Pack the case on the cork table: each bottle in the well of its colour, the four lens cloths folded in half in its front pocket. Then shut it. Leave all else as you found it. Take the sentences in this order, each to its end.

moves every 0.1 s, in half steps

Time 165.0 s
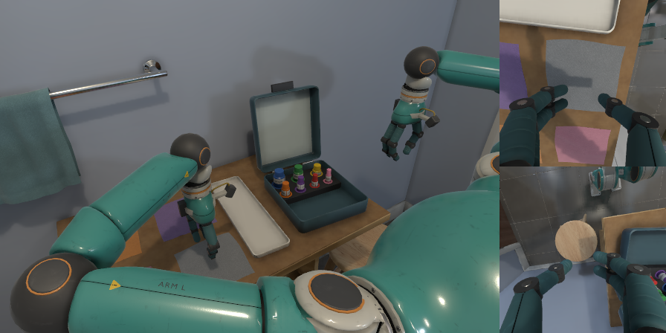C533 R601612435499600500408499460031t500476646i512523647m488523646e672572427 L472631376500600500547500412044t500532645i512470647m488470646e442579308

R542500496 L511518507e500506512
R530500498 L509514505
R516500500
R504500499
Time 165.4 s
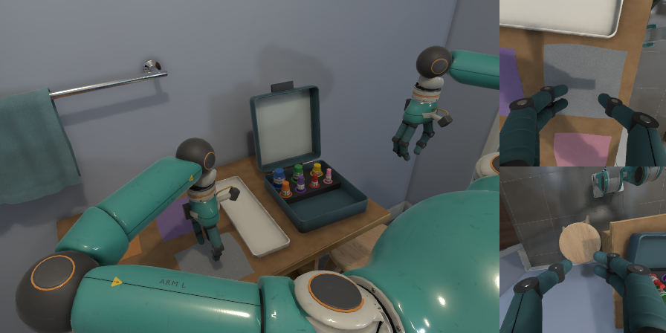C533 R606612435500600500408500460031t500476646i512523647m488523646e678572421 L474633377500600500547500412044t500532645i512470647m488470646e442580310

L500500500
hold
L500502500
L500506500
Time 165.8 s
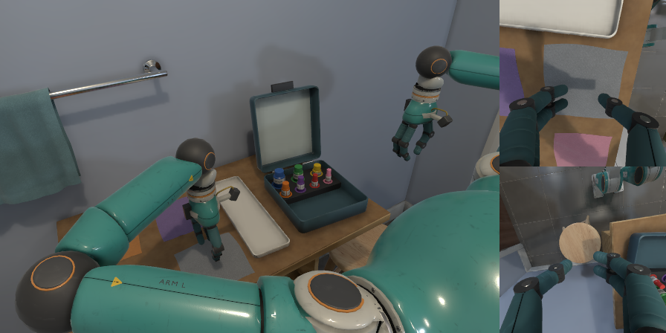C533 R606612435500600500408500460031t500476646i512523647m488523646e678572421 L474633377500600500547500412044t500532645i512470647m488470646e442580310

L500512500
L500518500
L500522500
L500524500
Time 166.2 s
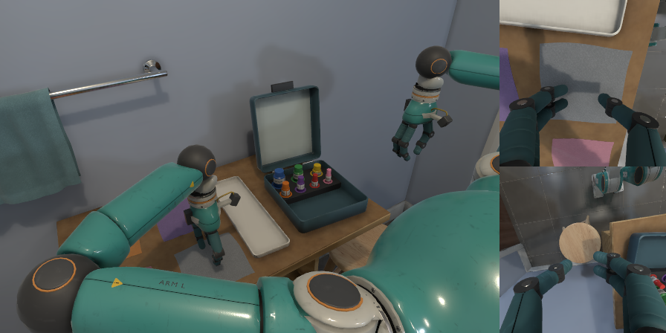C533 R606612435500600500408500460031t500476646i512523647m488523646e678572421 L474637377500600500547500412044t500532645i512470647m488470646e442581310

L500522500
L500518500
L500512500
hold
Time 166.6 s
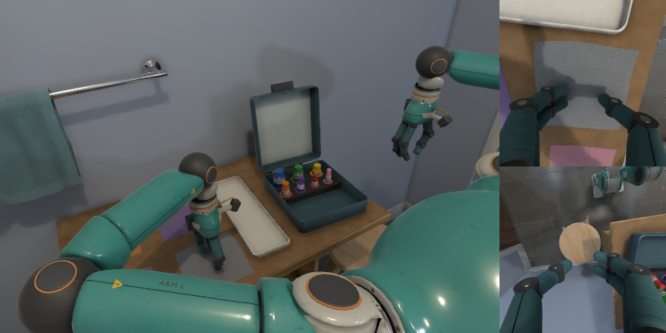C533 R606612435500600500408500460031t500476646i512523647m488523646e678572421 L474641377500600500547500412044t500532645i512470647m488470646e442583310

hold
L500500500
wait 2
L500502500
L500506500
L500506500
L500506500
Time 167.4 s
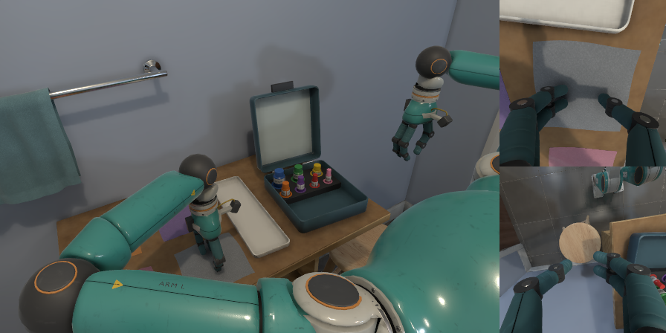C533 R606612435500600500408500460031t500476646i512523647m488523646e678572421 L474642377500600500547500412044t500532645i512470647m488470646e442583310

L500506500
L500506500
L500506500
L500506500
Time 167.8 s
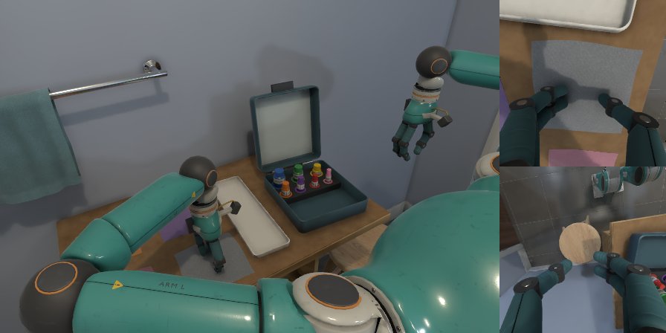C533 R606612435500600500408500460031t500476646i512523647m488523646e678572421 L473643377500600501547500412044t500532645i512471646m488470646e442584310

Lt500499500
Li500499500
hold
Lt500499501
L500506500m500499501
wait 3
Lt500496499i500502500m500502500
L500506500t500491498i500506499m500507499
Lt500486496i500510498m500511498
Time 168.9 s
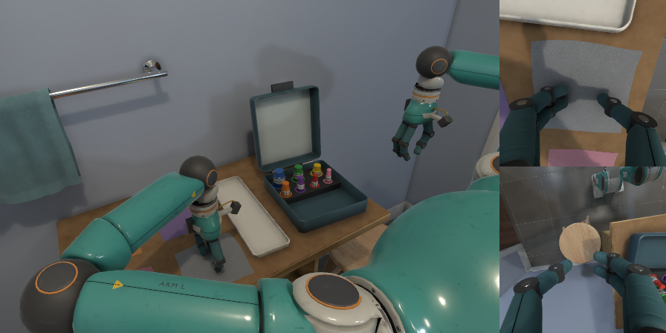C533 R606612435500600500408500460031t500476646i512523647m488523646e678572421 L473643377500600500547500412040t500528645i512472646m488471647e442584310

Lt500487497i500509498m500511498
Lt500489497i500509498m500512497
Lt500508503i500496502m500497501
L500504498t500509503i500496502m500496502
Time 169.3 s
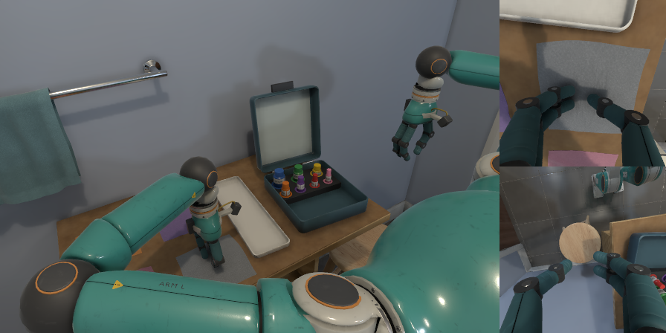C533 R606612435500600500408500460031t500476646i512523647m488523646e678572421 L474643377500600500547500412019t500517643i512481644m488480644e442584310

L500504500i500495503m500494503
L500506500t500502501i500498501m500498501
Lt500497500i500501500m500501500
Lt500492498i500504499m500504499
Li500505499m500505499
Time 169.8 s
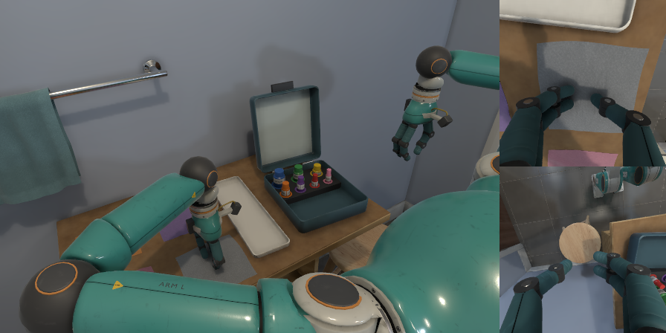C533 R606612435500600500408500460031t500476646i512523647m488523646e678572421 L474643377500600500547500412022t500519644i512480645m488479645e442584310

L500504500t500488496i500509498m500509498
L500504498t500489496i500510497m500510497
Lt500492498i500508498m500509498
L500504500t500511505i500495503m500496503
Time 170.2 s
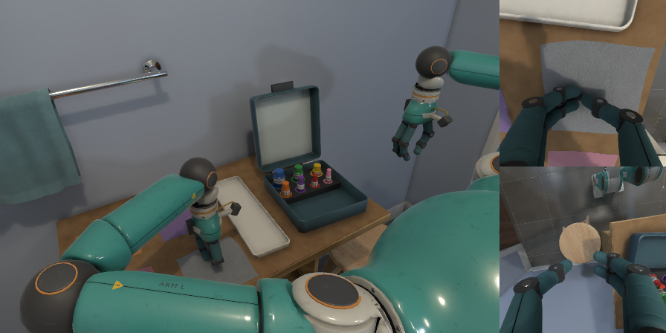C533 R606612435500600500408500460031t500476646i512523647m488523646e678572421 L473644377500600500547500412000t500506640i512489643m488489643e442584310

Lt500510506i500493504
L500504500t500509505i500494504m500494504
Lt500503502i500497502m500497502
Lt500494498i500504499m500504499
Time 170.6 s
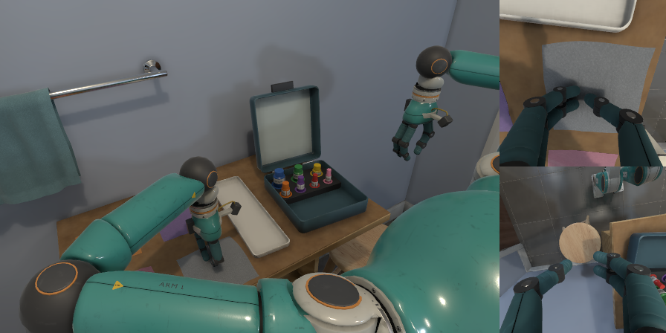C533 R606612435500600500408500460031t500476646i512523647m488523646e678572421 L474643377500600500547500412006t500511643i512488645m488488645e442584310

L500506500t500484492i500512495m500512495
Lt500475485i500520490m500520490
Lt500478487i500519491m500520491
Li500516493
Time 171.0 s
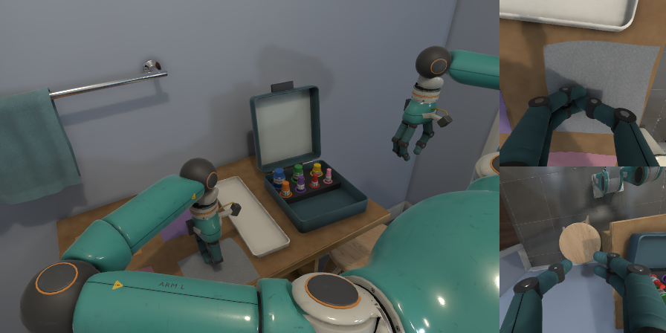C533 R606612435500600500408500460031t500476646i512523647m488523646e678572421 L474644377500600500547500412000t500498638i512497642m488497642e442584310

Lt500509508i500495505m500495505
Li500496505m500496505
Lt500506506i500498504m500497504
Lt500502503i500500502m500500502
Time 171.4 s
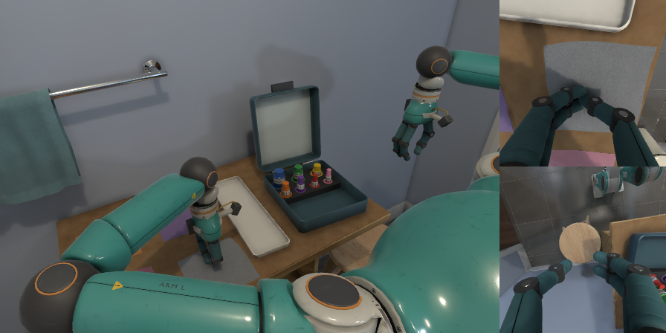C533 R606612435500600500408500460031t500476646i512523647m488523646e678572421 L474643377500600500547500412000t500503643i512497645m488496645e442584310

Lt500500503i500502502m500501502
Lt500499502i500502501m500502501
L498500500i500503501m500503501
L498496500t500498499i500502499m500502499
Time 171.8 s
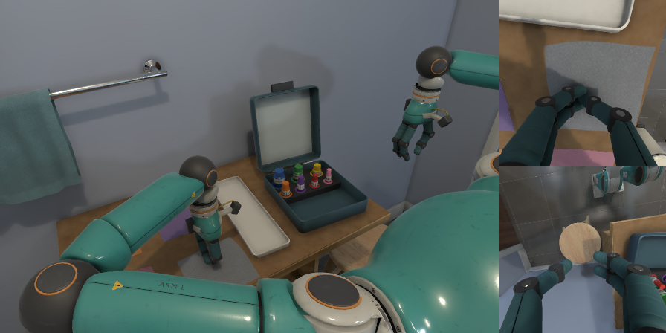C533 R606612435500600500408500460031t500476646i512523647m488523646e678572421 L474642377500600500547500412000t500502645i512497647m488497647e442584310

L498490502t500509500i500491500m500491500
L500488500t500527501i500477500m500477500
L502490498t500537501i500466500m500466500
L504496497500498500500t500531500i500470500m500470500
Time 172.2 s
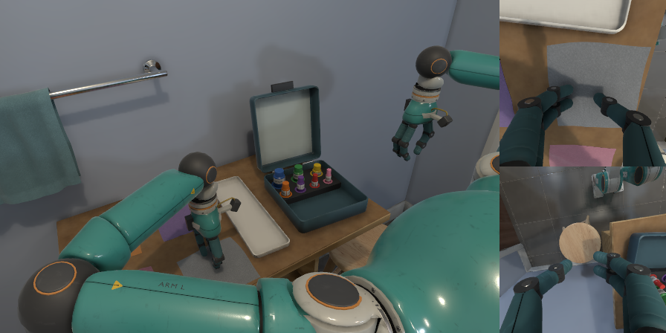C533 R606612435500600500408500460031t500476646i512523647m488523646e678572421 L474640377500600500547500412042t500531646i512472648m488472648e442583310

L503498495i500481499
L503498494500498500500
L503498494500498500500
L503500495500498500500
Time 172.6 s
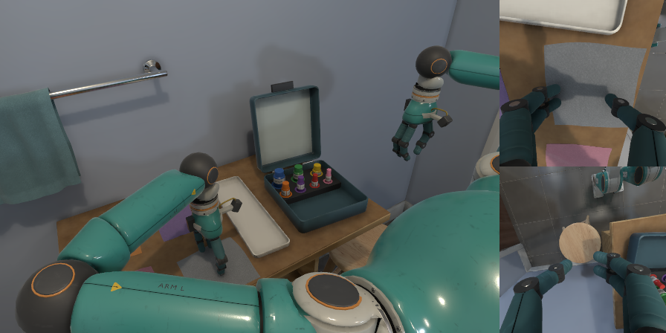C533 R606612435500600500408500460031t500476646i512523647m488523646e678572421 L474640376500600500548500412066t500542646i512459647m488459647e442583309

L503500495500498500500
L503500494500498500500
L505500493500498500500
L505502493500498500500
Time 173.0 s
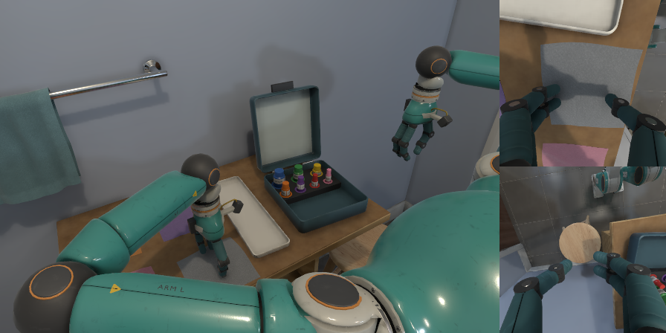C533 R606612435500600500408500460031t500476646i512523647m488523646e678572421 L475640374500600500550500413066t500542646i512459647m488459647e442582308

L503502495500498500500
L501502496500498500500
L501500496498498500500
L504500497
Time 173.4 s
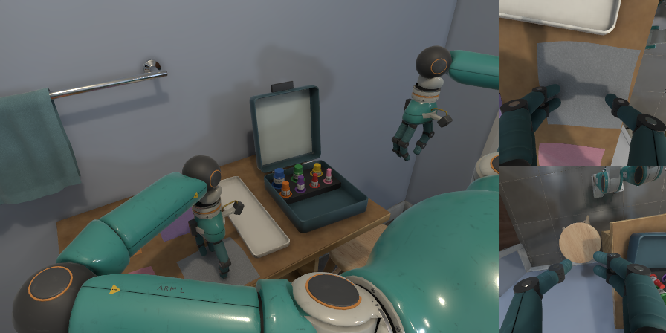C533 R606612435500600500408500460031t500476646i512523647m488523646e678572421 L476640373500600500551500414066t500542646i512459647m488459647e442582308

L504502497500498500500
hold
L500502498
L500502498
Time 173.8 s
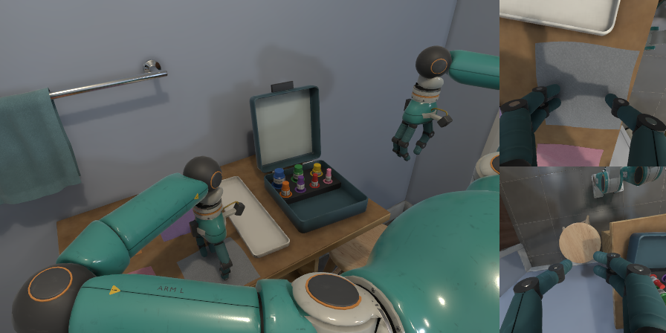C533 R606612435500600500408500460031t500476646i512523647m488523646e678572421 L476641373500600500552500414066t500542646i512459647m488459647e442582307

L500504500
L500504500
L500504500
L500504500
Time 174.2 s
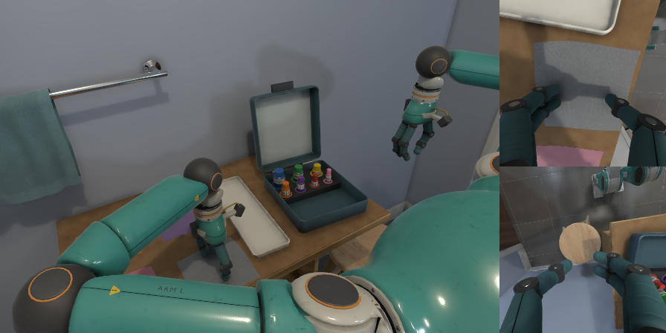C533 R606612435500600500408500460031t500476646i512523647m488523646e678572421 L476642373500600500552500414066t500542646i512459647m488459647e442583307

hold
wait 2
L500502500
L500504500
L500506500
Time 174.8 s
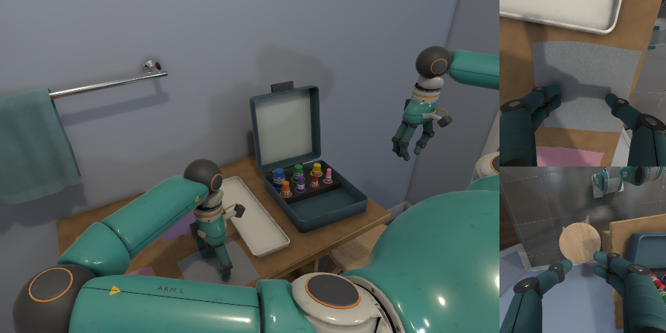C533 R606612435500600500408500460031t500476646i512523647m488523646e678572421 L476642373500600500552500414066t500542646i512459647m488459647e442583307

L500508500
L500508500
Lm500499500
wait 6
Li500499500
Lm500498500
hold
Lt500499500
Li500500501m500499500
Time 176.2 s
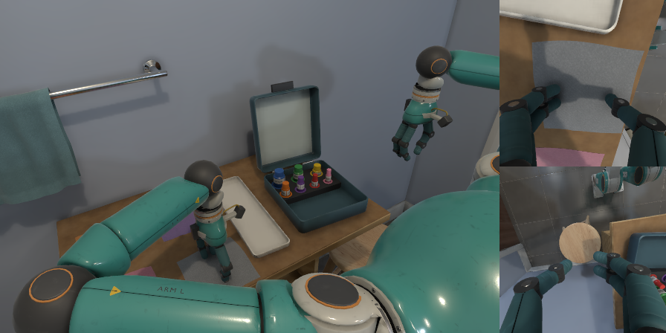C533 R606612435500600500408500460031t500476646i512523647m488523646e678572421 L476643373500600500552500414066t500542645i512459646m488459646e442583307

Lt500496500i500503500m500503500
Lt500491499i500507500m500507500
Lt500486498i500511499m500511499
L502508498t500487498i500511499
Lt500490499i500511499m500510499
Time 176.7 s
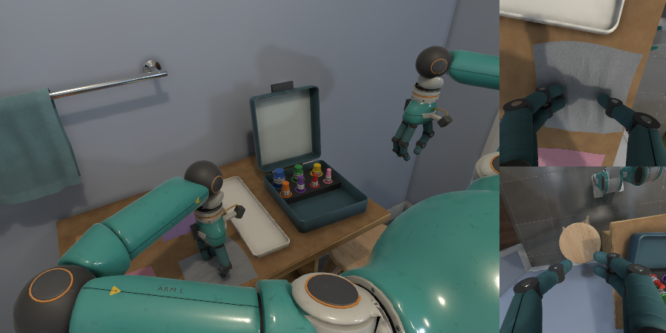C533 R606612435500600500408500460031t500476646i512523647m488523646e678572421 L476643373499600501552501414046t500529644i512465646m488467646e442583307

Lt500495500
Lt500499500i500506500m500504500
Lt500505501i500501500m500499500
Lt500509502i500497501m500495501
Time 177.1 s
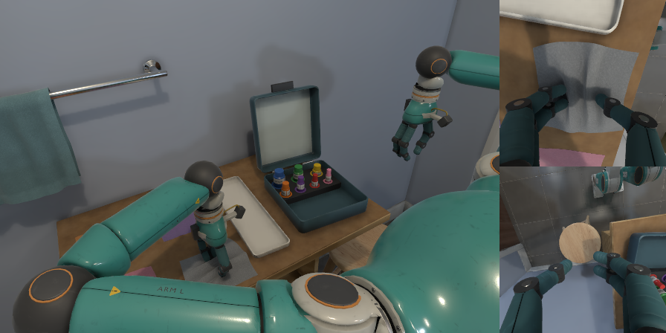C533 R606612435500600500408500460031t500476646i512523647m488523646e678572421 L476643373499600501552501414042t500528644i512468646m488470645e442583307

Lt500509502i500496501m500494501
L500506498t500510501i500496501m500493501
Lt500510501i500496501m500494501
Lt500509501m500494501
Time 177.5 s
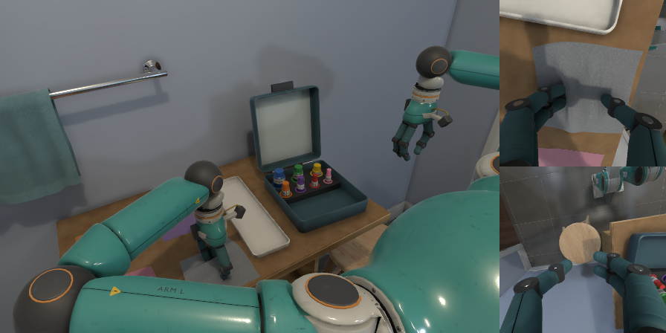C533 R606612435500600500408500460031t500476646i512523647m488523646e678572421 L476643373500600500552500414052t500536645i512467646m488467646e442583307

Lt500505501i500497501m500496501
Lt500503501m500496501
Lt500498500i500501500m500501500
Lt500493499i500505500m500505500
Lt500489498i500508499m500508499
Lt500482496i500513498m500513498
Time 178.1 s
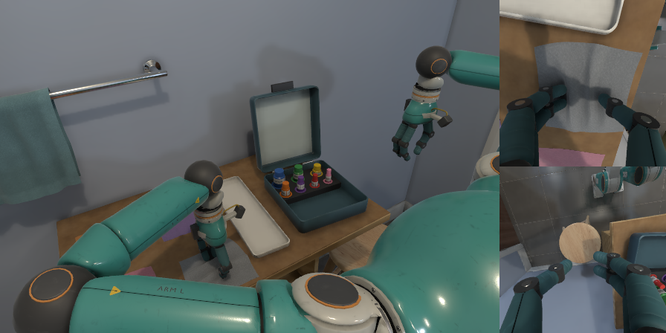C533 R606612435500600500408500460031t500476646i512523647m488523646e678572421 L476643373499600501552501414042t500529644i512470646m488470646e442583307

Lt500484496i500514497m500515497
Lt500492499i500510499m500510499
Lt500499501
Lt500502502i500502501m500501501
Lt500502502m500500501
Lt500503501i500501501
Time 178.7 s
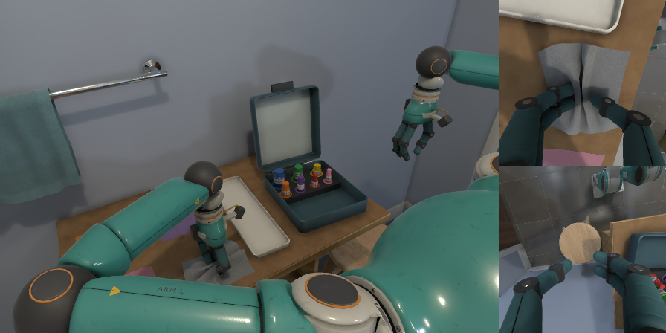C533 R606612435500600500408500460031t500476646i512523647m488523646e678572421 L476643373500600500552501414022t500519644i512480645m488480645e442583307

Lt500505501i500498501m500497501
Lt500513502i500490502m500489502
Lt500520502i500481502m500480502
Lt500520501i500479501m500479501
